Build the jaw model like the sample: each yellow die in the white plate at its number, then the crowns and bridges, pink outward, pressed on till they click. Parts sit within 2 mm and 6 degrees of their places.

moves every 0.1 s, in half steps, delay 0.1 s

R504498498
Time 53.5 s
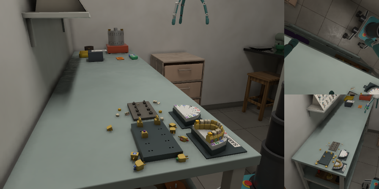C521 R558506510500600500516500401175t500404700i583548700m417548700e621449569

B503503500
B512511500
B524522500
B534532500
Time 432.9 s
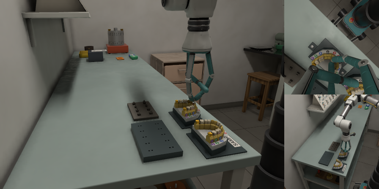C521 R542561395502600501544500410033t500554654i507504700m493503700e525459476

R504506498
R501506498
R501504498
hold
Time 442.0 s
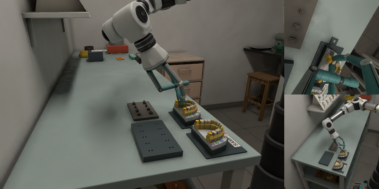C521 R531565399550587507586450511040t500554654i511506701m490506700e525478474

Ri495499499m505499499
hold
R501498498500498500500
hold
hold
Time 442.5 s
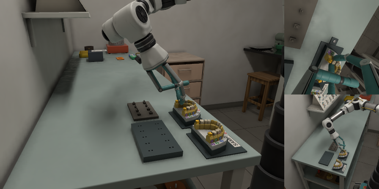C521 R531565399550587507586450512039t500554654i511506701m490505701e525478474

hold
R503498499502506501500
R502498501502512501500
R503498502500518500500
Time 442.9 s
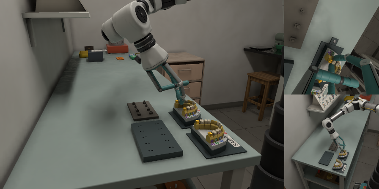C521 R531565399550587507586450512039t500554654i511506701m490505701e525478474

R503498502500520500500
hold
hold
R503498499500504500500
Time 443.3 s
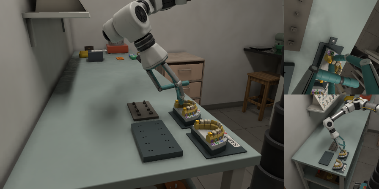C521 R531565399550587502586450504039t500554654i511506701m490505701e526479477

hold
hold
hold
Ri501501500m499501500
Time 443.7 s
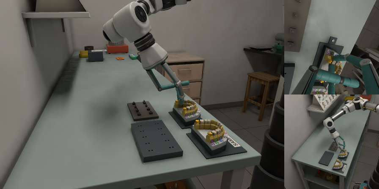C521 R531565399550587501586450502039t500554654i511506701m490505701e526479478

hold
Ri501501500m499501500
Ri502501500m499501500
Rm498501500
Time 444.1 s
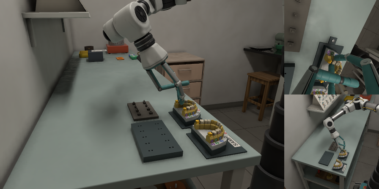C521 R531565399550587501586450502041t500554654i512507701m489506701e526479478

Ri502501500
hold
Ri501501500m499501500
hold
Ri501501500m499501500
hold
Ri501501500m499501500
hold
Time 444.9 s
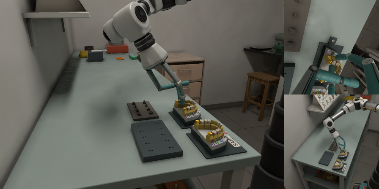C521 R531565399550587501586450502047t500554654i516509701m485509701e526479478

Rm499501500
Ri497498499m503498499
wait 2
Ri498499500m503499500
Ri498499500m502499500
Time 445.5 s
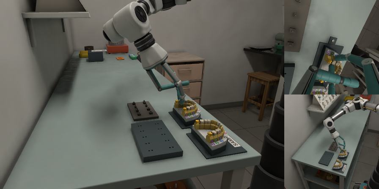C521 R531565399550587501586450502042t500554654i513507700m488507700e526479478

Ri498499500m502499500
Ri497499500m503498500
Rm503498499
Rm504498499
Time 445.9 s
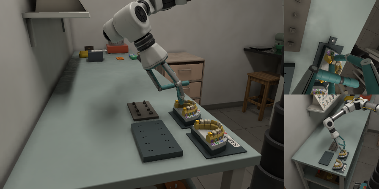C521 R531565399550587501586450502040t500554654i512507701m489506701e526479478

Ri496498499m505499499
hold
Rm505500499
Ri496499499m504500499
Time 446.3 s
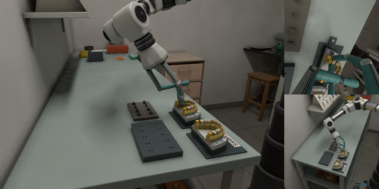C521 R531565399550587501586450502039t500554654i512506701m490505701e526479478

hold
hold
R501500498500506500500
R502498501500514500500
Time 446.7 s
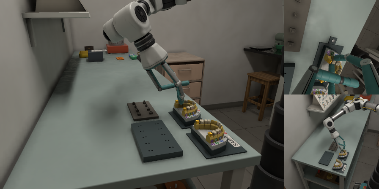C521 R531565399550587501586450502039t500554654i512506701m490505701e526479478

R502498501500520500500
R503498502499522502500
R502498501
hold
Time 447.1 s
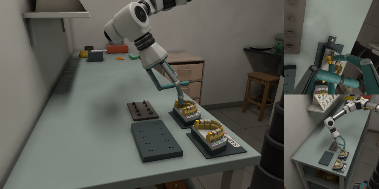C521 R531565399550587496586450494039t500554654i512506701m490505701e527479481

R501498498500504500500
hold
hold
hold
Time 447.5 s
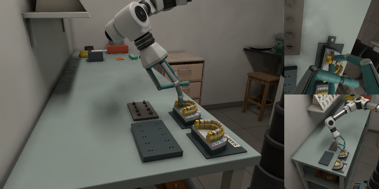C521 R531565399550587495586450492039t500554654i512506701m490505701e528479482

Ri502501500m498501500
hold
hold
Rm498501500
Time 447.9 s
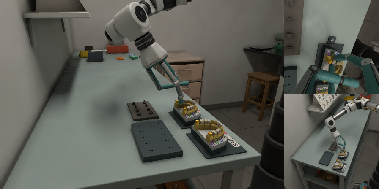C521 R531565399550587495586450492042t500554654i513507701m489506701e528479482

Ri501501500
hold
R503498499m499501500
Ri501501500
Rm499501500
Ri501501500m499501500
Ri501501500m499501500
Rm498501500
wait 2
R503494499i499500499m500500499
R504488498e499488502
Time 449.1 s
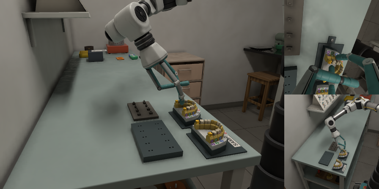C521 R531565399550587495586450492047t500554654i516509701m484509701e528479482

R504480498
R504472498499498502500
R506452497495488504500
R512434495487476511500
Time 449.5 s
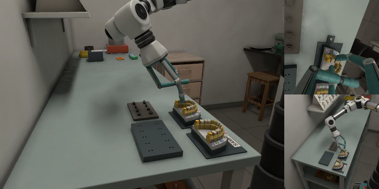C521 R531563399550587495586450492047t500554654i515509700m485509700e528477482

R523426492476452518500
R534430489464432528500
R542442487459414532500
R545456486457404535500
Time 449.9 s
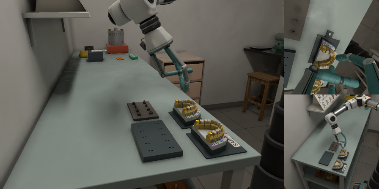C521 R533553398544590495589458514047t500554654i515509700m485509700e528472485

R547466486459398539500
R547476486464396539500e508478518
R547484486467394541500e507480516
R547490486473394540500
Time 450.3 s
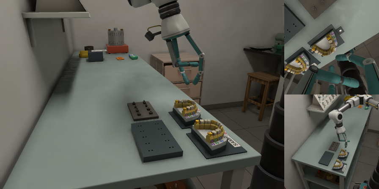C521 R539548396528596493574483565047t500554654i515509700m485509700e530469488

R542496487478404538500
R536502489486416533500
R528506491490434526500
R523510492494452519500
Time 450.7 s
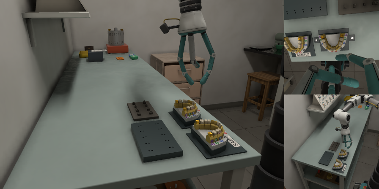C521 R544547394512599491532505594047t500554654i515509700m485509700e530467489

R515508495496470511500
hold
hold
hold
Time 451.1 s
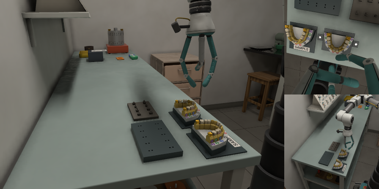C521 R546549393506599490511510599047t500554654i515509700m485509700e529467488

hold
hold
Rt500505506i498499503m502498503
Rt500515514i499502509m507495507
Rt500519519i486497510m512492511
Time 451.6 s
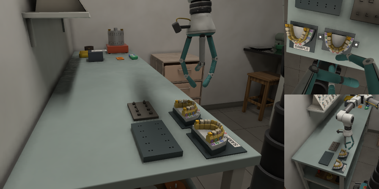C521 R546549393506599490510510599047t500555656i515509701m485509700e529467488

Rt500519510i484497508m515491508
Ri485496503m509494504
Rt500506497m506496500
Rt500500501i497499500
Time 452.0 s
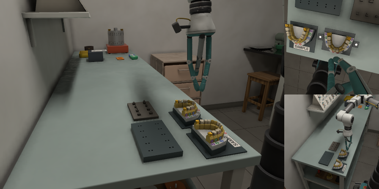C521 R546549393506599490510510599047t500577674i503509713m497500712e529467488

Rt500489509i497496496m503500497
Rt500466520i500495482m499503481
Rt500441523i505496455m492508455
Rt500436519i513501445m486512444
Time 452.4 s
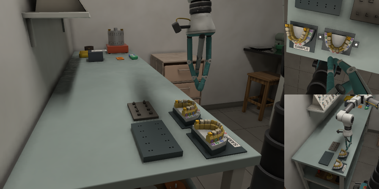C521 R546549393506599490510510599039t500565683i498507708m502495706e529467488

Rt500462507i514502457m485513458
Rt500476506i506504478m492510479
Rt500491500i506503495m497504492
Rt500493500i502501494
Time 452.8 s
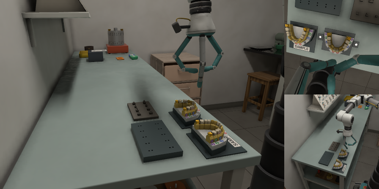C521 R546549393506599490510510599010t500507700i511507652m488507648e529467488

R502498497502500501500
R493492489503496502500t500498500
R480486479507492504500
R462492462509486508500
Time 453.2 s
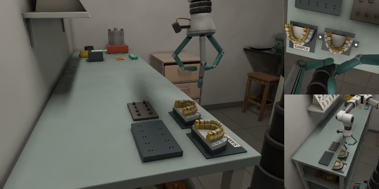C521 R546549393505599490510509599008t500500700i513508646m486508646e529467487

R447508447513480510500
R444534445513478510500
R450554451512480507500
R466560467509486505500e485518450
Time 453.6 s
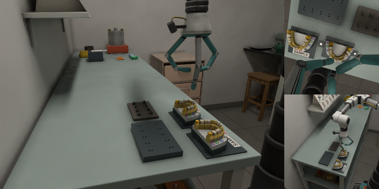C521 R538550387502600496501504600009t500500699i513508646m486508646e525466477

R481554480e492518470
R493536492502496504500e497512489
hold
hold
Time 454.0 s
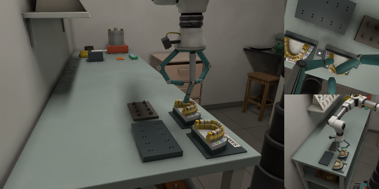C521 R534558383501600500495500600009t500500699i513508646m486508646e523469470

hold
hold
hold
R502506497
R502512497
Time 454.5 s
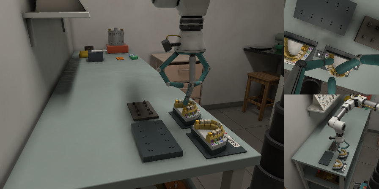C521 R534559383500600500494500600009t500500699i513508646m486508646e523469469

R502518497
R501520498
R503522499
R503522499
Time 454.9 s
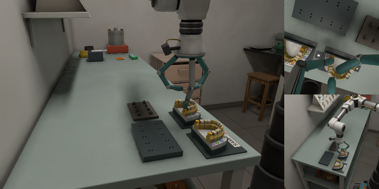C521 R533562383500600500494500600009t500501699i513508646m486508646e523470469

R502522501t500498501
Rt500497502
hold
hold
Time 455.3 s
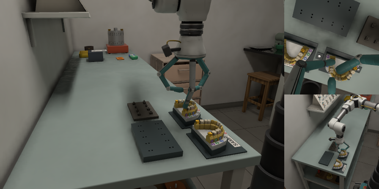C521 R534562382499600500494500600011t500504697i513508646m486508646e523471469

R501508505t500495503
R501500505t500494504
R502492504
R503486502t500493504
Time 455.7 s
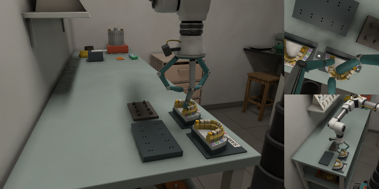C521 R533562383500600500494500600010t500502698i513508646m486508646e523471469

R513486505
R521488507t500496502
R521494507t500501500
R516500504t500503498
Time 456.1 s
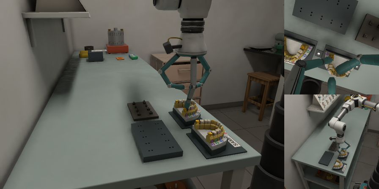C521 R535561384500600500494500600011t500496702i513508646m486508646e523470470

R509508500t500504498
R505514499
R504520498
R503522499
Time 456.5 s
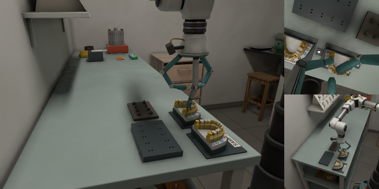C521 R536562384500600500494500600009t500500700i513508646m486508646e523471470

R502522501
Rt500497501
R502510504t500496502
R501500505t500495503
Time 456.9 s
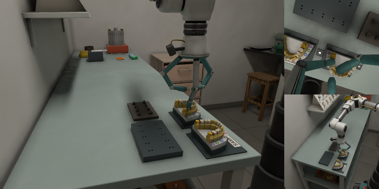C521 R536562384499600500494500600011t500504697i513508646m486508646e523471470

R501492505
R504486505t500495503
R515486506t500496503
R525488509t500497502
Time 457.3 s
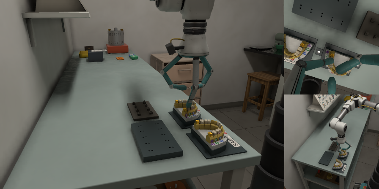C521 R536561385500600500494500600009t500499700i513508646m486508646e523471470

R525494509t500501499
R518502505t500503498
R511510501
R505518499
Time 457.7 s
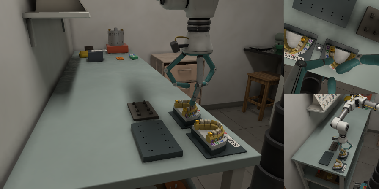C521 R539561386500600500494500600009t500500700i513508646m486508646e523471471

R503524499
R503530499
R502530501
R501526503
